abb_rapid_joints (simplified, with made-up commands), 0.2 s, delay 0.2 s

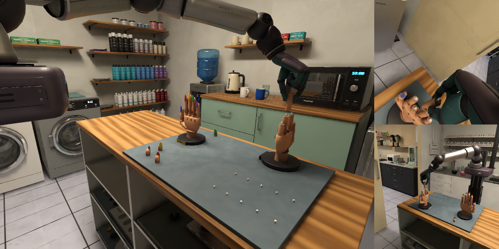R joints -14 75 -61 53 31 50 51, 735 -196 240, 0 0 -100, 34 -94 0, 4, tips 15 33 124, 16 58 126, 6 45 63, -10 42 56, -22 42 51. Torso joints 880. Base. Camera 92 -463 333, 61 74 -29, 77 -64 0
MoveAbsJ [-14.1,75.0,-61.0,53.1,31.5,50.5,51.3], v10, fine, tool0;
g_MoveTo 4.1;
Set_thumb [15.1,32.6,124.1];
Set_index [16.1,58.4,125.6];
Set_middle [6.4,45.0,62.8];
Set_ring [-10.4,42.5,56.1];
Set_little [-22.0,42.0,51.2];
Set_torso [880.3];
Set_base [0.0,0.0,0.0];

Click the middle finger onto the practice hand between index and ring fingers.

MoveAbsJ [-13.4,79.2,-61.3,49.6,31.2,51.9,56.9], v100, fine, tool0;
g_MoveTo 0.0;
Set_thumb [17.1,51.2,117.9];
Set_index [19.1,40.0,118.4];
Set_middle [6.4,45.0,62.7];
Set_ring [-10.8,42.8,55.7];
Set_little [-21.6,41.9,51.2];
